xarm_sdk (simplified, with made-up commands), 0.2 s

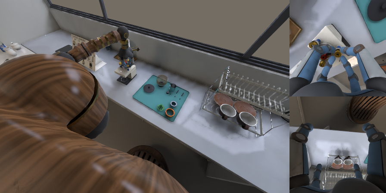R 365 -469 1303, 0 0 -100, 61 79 0, 195, tips 0 -110 179, 109 0 179, 0 109 179, -109 0 179. L 627 618 1075, 4 8 -100, 12 -99 -7, 30, tips 0 24 178, 24 1 179, 0 -25 178, -24 0 179. Base. Camera 93 42 1655, 47 33 -82, 57 -82 0
right.set_servo_cartesian([364.7, -468.7, 1303.1, -179.9, -0.1, 142.6])
right.set_gripper_position(850)
right.move_thumb(0.0, -109.6, 178.9)
right.move_index(109.4, 0.0, 179.0)
right.move_middle(0.0, 109.4, 179.0)
right.move_ring(-109.4, 0.0, 179.0)
left.set_servo_cartesian([627.2, 618.0, 1075.2, -175.8, -2.6, 6.8])
left.set_gripper_position(129)
left.move_thumb(0.0, 24.2, 178.3)
left.move_index(24.3, 0.6, 178.8)
left.move_middle(0.1, -25.1, 178.3)
left.move_ring(-24.2, 0.0, 178.6)
base.move(0.0, 0.0, 0.0)

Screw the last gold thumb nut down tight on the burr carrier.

right.set_servo_cartesian([364.9, -468.6, 1302.9, -179.9, -0.1, 142.6])
left.set_servo_cartesian([627.1, 618.4, 1072.2, -177.4, -4.1, 29.9])
left.set_gripper_position(130)
left.move_thumb(0.0, 23.4, 178.3)
left.move_index(24.4, 0.6, 178.8)
left.move_middle(0.0, -25.2, 178.2)
left.move_ring(-23.5, 0.0, 178.6)
